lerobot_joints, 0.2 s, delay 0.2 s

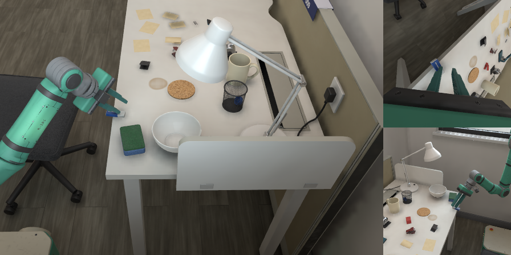R joints -70 -5 28 132 4 -92 -91, 427 331 36, 41 41 -81, 58 58 58, 30. Camera 569 -533 895, 8 66 -74, 100 -5 6
{"j1.pos": -69.8, "j2.pos": -5.0, "j3.pos": 27.7, "j4.pos": 132.4, "j5.pos": 3.6, "j6.pos": -92.4, "j7.pos": -90.7, "grip.pos": 23}

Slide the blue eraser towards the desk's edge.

{"j1.pos": -76.8, "j2.pos": -11.8, "j3.pos": 24.4, "j4.pos": 136.5, "j5.pos": -9.0, "j6.pos": -83.9, "j7.pos": -76.9, "grip.pos": 24}
